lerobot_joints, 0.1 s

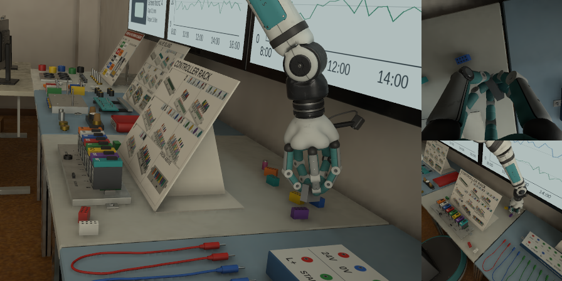R joints 32 94 48 13 27 110, 652 -341 849, 22 -2 -97, -87 -46 -19, 23, tips 0 -19 145, 14 -3 146, 13 14 144, -13 14 144, -13 -3 146. Torso joints 983. Base. Camera 124 -1185 1160, 32 92 -24, 95 -31 9
{"j1.pos": 32.1, "j2.pos": 93.8, "j3.pos": 47.8, "j4.pos": 12.5, "j5.pos": 27.2, "j6.pos": 110.0, "grip.pos": 14, "thumb_x.pos": 0.0, "thumb_y.pos": -19.2, "thumb_z.pos": 144.8, "index_x.pos": 13.7, "index_y.pos": -2.6, "index_z.pos": 145.7, "middle_x.pos": 13.4, "middle_y.pos": 14.0, "middle_z.pos": 144.2, "ring_x.pos": -13.5, "ring_y.pos": 13.8, "ring_z.pos": 143.9, "little_x.pos": -12.6, "little_y.pos": -2.8, "little_z.pos": 146.0, "t1.pos": 983.4, "forward.pos": 0.0, "left.pos": 0.0, "turn_left.pos": 0.0}

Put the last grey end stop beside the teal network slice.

{"j1.pos": 33.5, "j2.pos": 92.5, "j3.pos": 49.7, "j4.pos": 4.9, "j5.pos": 31.2, "j6.pos": 97.3, "grip.pos": 5, "thumb_x.pos": 0.0, "thumb_y.pos": -11.1, "thumb_z.pos": 140.7, "index_x.pos": -4.3, "index_y.pos": -6.6, "index_z.pos": 135.7, "middle_x.pos": -0.6, "middle_y.pos": 10.0, "middle_z.pos": 138.2, "ring_x.pos": -0.5, "ring_y.pos": 12.8, "ring_z.pos": 138.9, "little_x.pos": 6.4, "little_y.pos": -7.8, "little_z.pos": 135.0, "t1.pos": 983.4, "forward.pos": 0.0, "left.pos": 0.0, "turn_left.pos": 0.0}
